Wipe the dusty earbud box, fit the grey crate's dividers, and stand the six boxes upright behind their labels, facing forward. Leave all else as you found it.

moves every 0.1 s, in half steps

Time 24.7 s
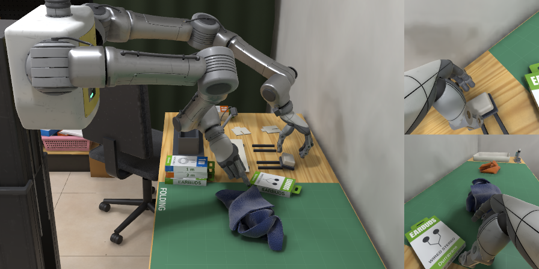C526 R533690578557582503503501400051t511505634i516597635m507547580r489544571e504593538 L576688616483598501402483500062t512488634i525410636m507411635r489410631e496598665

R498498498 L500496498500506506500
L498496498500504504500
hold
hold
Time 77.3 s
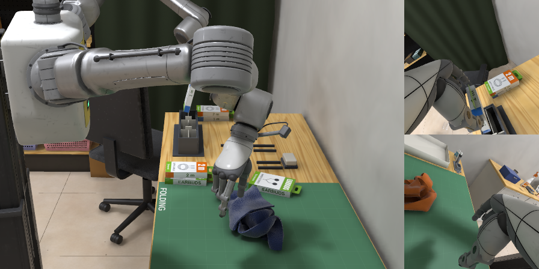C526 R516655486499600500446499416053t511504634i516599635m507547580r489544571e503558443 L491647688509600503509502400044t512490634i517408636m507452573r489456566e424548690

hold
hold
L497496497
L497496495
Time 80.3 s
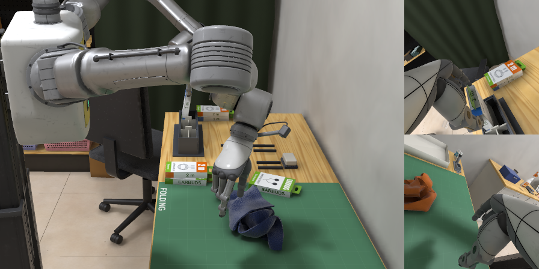C526 R516655486500600500446499416053t511504634i516599635m507547580r489544571e503558443 L485659687508600503509502400044t512490634i517408636m507452573r489456566e427553691

L480522497499500504500
L486526499
L492526498501500502500
L494526499
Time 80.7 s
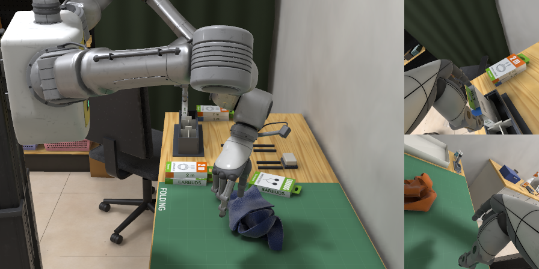C526 R516655486500600500446499416053t511504634i516599635m507547580r489544571e503558443 L482665686506600503508502400044t512490634i517408636m507452573r489456566e429555691

L497518497
L497512497
hold
hold
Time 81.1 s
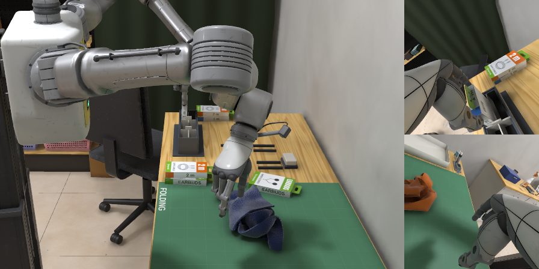C526 R516655486500600500446499416053t511504634i516599635m507547580r489544571e503557443 L482668686506600503508503400044t512490634i517408635m507452573r489456566e431557691

hold
Lt500497500i500503500
Lt500499500i500501500
L498498500t500501500i500499500e500508502
hold
Lt500501500i500499500
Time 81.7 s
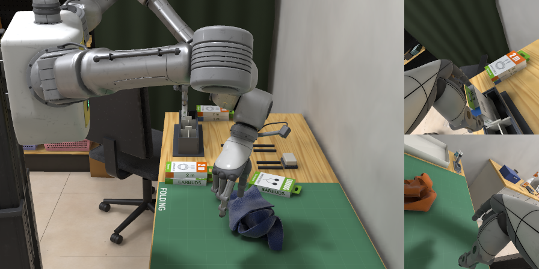C526 R516655486500600500446499416053t511504634i516599635m507547580r489544571e503558443 L482668686506600503508503400046t512491634i517406635m507452573r489456566e430558691

Lt500501500i500499500
Lt500501500i500499500
Lt500501500
Li500499500m500500502r500500501
Lt500501500m500501504r500501503
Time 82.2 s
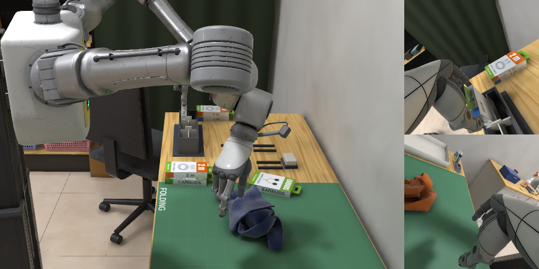C526 R516655486500600500446499416053t511504634i516599635m507547580r489544571e503558443 L482668686506600503508503400047t512492634i517405635m507452574r489456566e430558691

Lt500502500m500501505r500501504
L499494498t500503500i500498500m500500504r500501504
L499480498t499506500i500495500
L501462496t499508500i500492500
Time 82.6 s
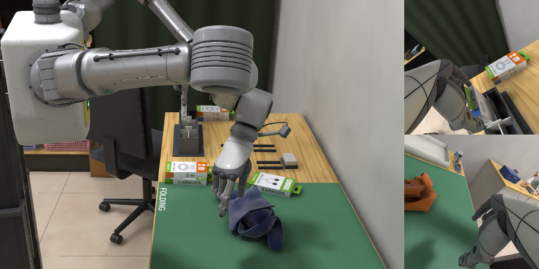C526 R516655486499600500446499416053t511504634i516599635m507547580r489544571e503558443 L482667686506600503508502400052t511495634i516402635m507453579r490457571e429557691

L510448482500502500500t499510500i500490500m500500501
L525446465500504500500t499508500
L547460439500506498500
L564480419500508498500i500499500
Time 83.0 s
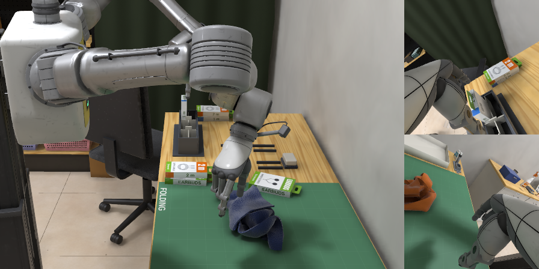C526 R516655487500600500446499416053t511504634i516599635m507547580r489544571e503558443 L487657679506600503506502400067t509506634i516392635m507453580r489457571e431553689

L573500408500510498500e599504454
L576514405499510498500e603512446
L574522404499510496500e603520440
L572524404499510496500
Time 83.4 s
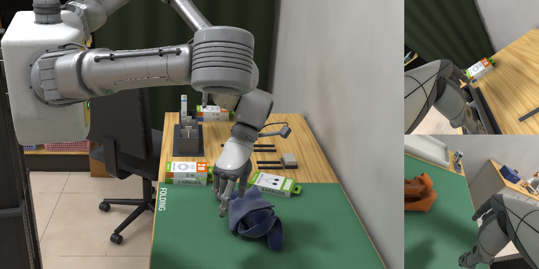C526 R517655486499600500446499416053t511504634i516599635m507547580r489544571e503558443 L504659659508600502499502400068t509506634i516392635m507453580r489457571e452555678

L572528404499510496500
L574530404499510496500
L574530406499510496500
L574530406499510496500
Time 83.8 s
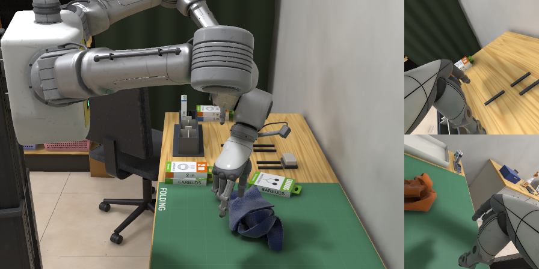C526 R516655486500600500446499416053t511504634i516599635m507547580r489544571e503557443 L520666639510599502492502400068t509506634i516392635m507453580r489457571e471563663

L574530406499512496500
L573530408497512495500
L574530406497510495500
L573530408499510494500
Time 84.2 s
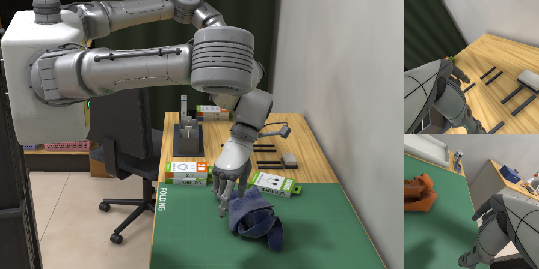C526 R516655486500600500446499416053t511504634i516599635m507547580r489544571e503557443 L537673618512599500484502401068t509506634i516392635m507453580r489457571e483572646

L573530408499510494500
L575530409499510496500
L575532409497510495500
L572536412497510493500
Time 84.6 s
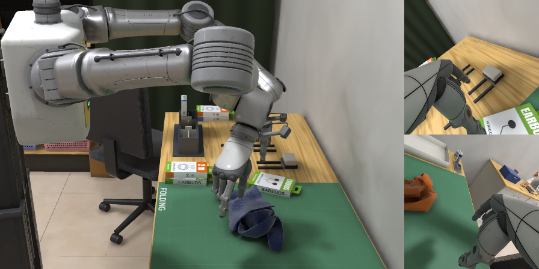C526 R517655486500600500446500416053t511504634i516599635m507547580r489544571e503557443 L553680597514599498477501403068t509506634i516392635m507453580r489457571e491583626

L572540414499512494500
L568544420499510494500
L554538435497508493500
L537530457499506496500
